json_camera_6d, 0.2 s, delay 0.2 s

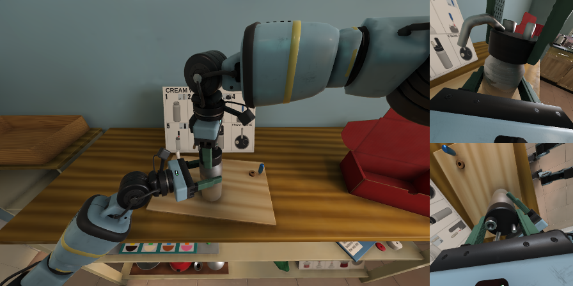R -12 33 396, 0 79 61, -17 60 -78, 62. L -9 83 437, 90 -15 41, 42 56 -72, 68. Base. Head 0 38. Camera 462, 0 -79 -61
{"right": {"position": [-0.012, 0.033, 0.396], "rotation": [0.985, 0.105, -0.136, -0.172, 0.602, -0.780], "gripper": 0.062}, "left": {"position": [-0.009, 0.083, 0.437], "rotation": [0.122, -0.818, -0.563, 0.417, 0.556, -0.718], "gripper": 0.068}, "base": [0.000, 0.000, 0.000], "head": [-0.001, 0.662]}

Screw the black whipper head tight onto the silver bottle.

{"right": {"position": [-0.012, 0.033, 0.396], "rotation": [0.985, 0.105, -0.137, -0.172, 0.602, -0.780], "gripper": 0.079}, "left": {"position": [-0.008, 0.083, 0.438], "rotation": [0.124, -0.816, -0.564, 0.419, 0.558, -0.716], "gripper": 0.062}, "base": [0.000, 0.000, 0.000], "head": [-0.001, 0.663]}
